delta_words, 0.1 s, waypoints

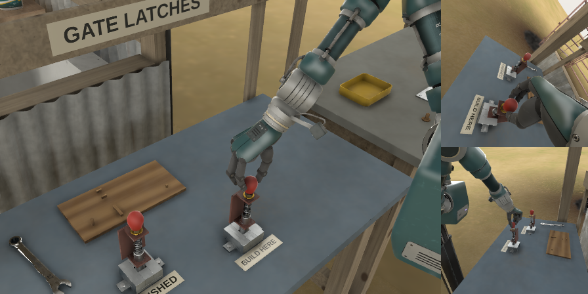R 94 646 715, 0 100 0, -90 0 -44, 24, tips 14 25 124, 24 65 126, 6 63 125, -11 43 56, -22 42 51. Base. Camera 837, 3 61 79, 100 -5 0

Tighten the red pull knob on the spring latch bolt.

R away 2 cw 11 close 14t504521494i498486496m500492497r500500500l500500500 B501500500
